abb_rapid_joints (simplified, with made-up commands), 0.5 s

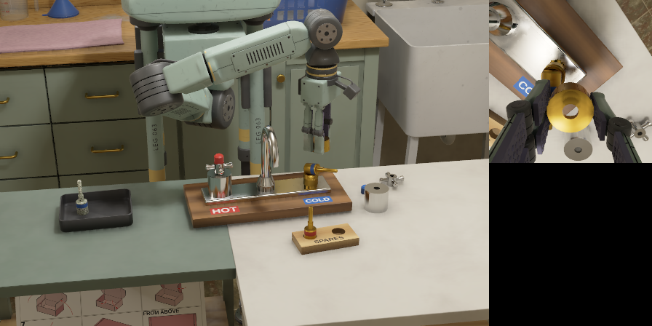R joints 28 114 -62 108 -58 107 41, 553 214 133, 1 0 -100, -76 65 -1, 39. Torso joints 520. Camera 2087 -123 838, -89 10 -44, 12 99 -2
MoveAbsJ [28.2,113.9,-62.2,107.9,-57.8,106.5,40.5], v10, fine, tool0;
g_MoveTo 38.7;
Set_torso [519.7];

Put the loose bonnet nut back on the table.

MoveAbsJ [15.4,115.5,-69.4,110.2,-59.0,98.7,52.0], v300, fine, tool0;
g_MoveTo 32.9;
